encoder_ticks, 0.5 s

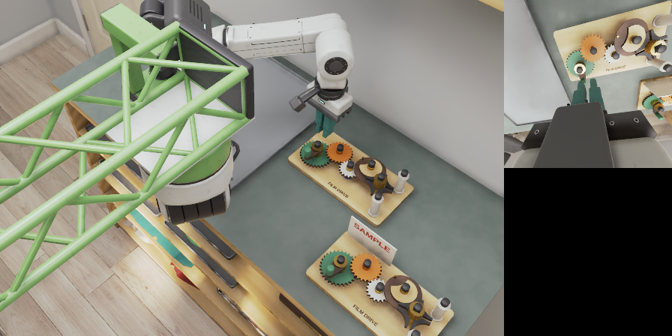R joints -60 80 84 108 -83 -99 -45, 747 40 966, 0 0 -100, -3 -100 0, 10. Torso joints 404. Base. Camera 50 -431 1916, 42 43 -80, 70 -71 -2
1365,2962,3004,3278,1105,927,1533,10,404,0,0,2048

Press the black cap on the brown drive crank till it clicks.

1407,2988,2939,3307,1056,872,1465,70,404,0,0,2048
